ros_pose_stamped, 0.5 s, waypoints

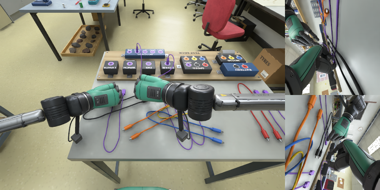R 477 -12 62, 83 4 -56, -2 100 5, 12, tips 15 27 124, 15 66 125, 7 43 74, -10 40 66, -21 39 60. L 494 111 10, 84 -1 -54, -1 100 -5, 0, tips 14 -37 124, 15 -60 126, 7 -44 66, -9 -41 58, -21 -40 52. Base. Head 0 40. Camera 161 0 400, 64 0 -77, 0 -100 0
right_pose: {position: {x: 0.4772, y: -0.0115, z: 0.0616}, orientation: {x: 0.004, y: 0.882, z: 0.026, w: 0.470}}
right_gripper: {position: 0.0124}
right_thumb: {thumb_x: 0.0149, thumb_y: 0.0271, thumb_z: 0.1241}
right_index: {index_x: 0.0155, index_y: 0.0656, index_z: 0.1251}
right_middle: {middle_x: 0.0066, middle_y: 0.0433, middle_z: 0.0740}
right_ring: {ring_x: -0.0097, ring_y: 0.0404, ring_z: 0.0661}
right_little: {little_x: -0.0210, little_y: 0.0386, little_z: 0.0597}
left_pose: {position: {x: 0.4940, y: 0.1111, z: 0.0102}, orientation: {x: -0.017, y: 0.879, z: -0.017, w: 0.477}}
left_gripper: {position: 0.0003}
left_thumb: {thumb_x: 0.0137, thumb_y: -0.0367, thumb_z: 0.1238}
left_index: {index_x: 0.0154, index_y: -0.0602, index_z: 0.1258}
left_middle: {middle_x: 0.0066, middle_y: -0.0439, middle_z: 0.0656}
left_ring: {ring_x: -0.0094, ring_y: -0.0407, ring_z: 0.0576}
left_little: {little_x: -0.0213, little_y: -0.0403, little_z: 0.0522}
base: {forward: 0.0000, left: 0.0000, turn_left: 0.000}
head: {pan: 0.000, tilt: 0.697}

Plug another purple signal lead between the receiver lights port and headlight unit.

right_pose: {position: {x: 0.4801, y: 0.0045, z: 0.0618}, orientation: {x: 0.004, y: 0.883, z: 0.026, w: 0.469}}
right_thumb: {thumb_x: 0.0150, thumb_y: 0.0270, thumb_z: 0.1241}
right_index: {index_x: 0.0154, index_y: 0.0658, index_z: 0.1250}
right_middle: {middle_x: 0.0057, middle_y: 0.0434, middle_z: 0.0738}
right_ring: {ring_x: -0.0097, ring_y: 0.0399, ring_z: 0.0665}
right_little: {little_x: -0.0207, little_y: 0.0386, little_z: 0.0597}
left_pose: {position: {x: 0.4922, y: 0.1340, z: 0.0370}, orientation: {x: -0.017, y: 0.880, z: -0.013, w: 0.475}}
left_gripper: {position: 0.0000}
left_thumb: {thumb_x: 0.0156, thumb_y: -0.0423, thumb_z: 0.1219}
left_index: {index_x: 0.0175, index_y: -0.0496, index_z: 0.1226}
left_middle: {middle_x: 0.0066, middle_y: -0.0450, middle_z: 0.0628}
left_ring: {ring_x: -0.0104, ring_y: -0.0416, ring_z: 0.0569}
left_little: {little_x: -0.0215, little_y: -0.0417, little_z: 0.0505}
base: {forward: 0.0000, left: -0.0002, turn_left: 0.000}
head: {pan: 0.003, tilt: 0.695}
